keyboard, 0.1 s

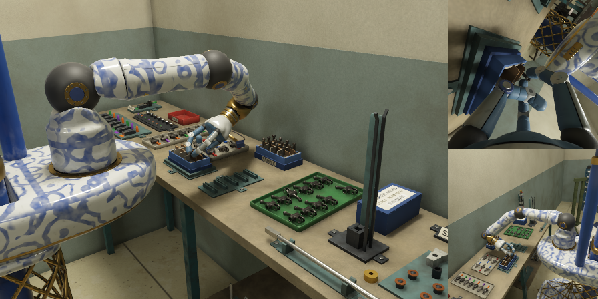R -111 476 1182, -68 51 -53, -39 -86 -32, 21, tips 0 27 99, 13 7 145, -13 7 145. Base. Camera 539, -1 37 93, 100 4 0

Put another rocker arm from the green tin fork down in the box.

> r2 thumb 0 1 3 index 0 1 2 middle -2 1 1
